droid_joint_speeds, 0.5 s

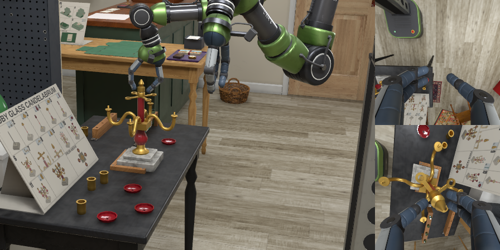R joints -20 42 44 0 -110 2, 662 -15 1016, 27 7 -96, 91 29 28, 34, tips 0 -26 145, 12 25 147, -12 26 147. L joints 44 6 129 -24 -103 -151, 343 524 1186, 1 -3 -100, 9 100 -3, 34, tips 0 26 146, 12 -25 146, -12 -25 147. Torso joints 823. Base. Camera 170 1724 1491, 18 -93 -32, -98 -20 3

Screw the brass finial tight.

[0.02, 0.05, -0.09, -0.57, 0.54, -2.11, 0.72, 0.000, 0.000, 0.000, 0.000, 0.000, 0.000, 0.000, 0.000, 0.000, 0.00, 0.00, 0.00, 0.00, 0.00, 0.00, 0.73, 0.000, 0.000, 0.000, 0.000, 0.000, 0.000, 0.000, 0.000, 0.000, 0.000, 0.000, 0.000, 0.000]
